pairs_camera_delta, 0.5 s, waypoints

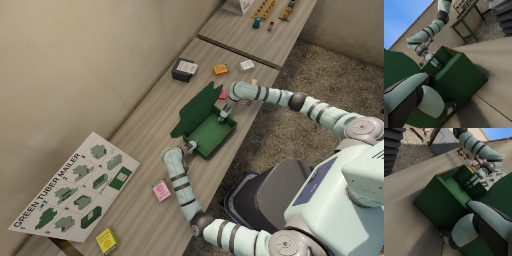R 182 -50 1021, 5 40 92, -70 67 -25, 6, tips 12 33 101, 13 50 103, 4 53 103. L 12 109 943, 16 27 95, -66 75 -10, 3, tips 13 -34 101, 18 -49 103, 4 -50 103. Base. Camera 937, -4 -40 -92

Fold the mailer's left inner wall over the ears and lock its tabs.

R: position x=+0 y=+2 z=+5 rotation rx=-0.1 ry=+0.0 rz=-0.1 grip=-6 thumb thumb_x=+2 thumb_y=+9 thumb_z=-3 index index_x=+0 index_y=-4 index_z=-1 middle middle_x=+0 middle_y=-1 middle_z=+0 | L: position x=+2 y=+8 z=+21 rotation rx=-2.5 ry=-1.7 rz=+0.8 grip=-3 thumb thumb_x=+3 thumb_y=-22 thumb_z=-10 index index_x=-1 index_y=+15 index_z=-7 middle middle_x=+0 middle_y=+7 middle_z=-2 | base forward=+0 left=+0 turn_left=+0.0
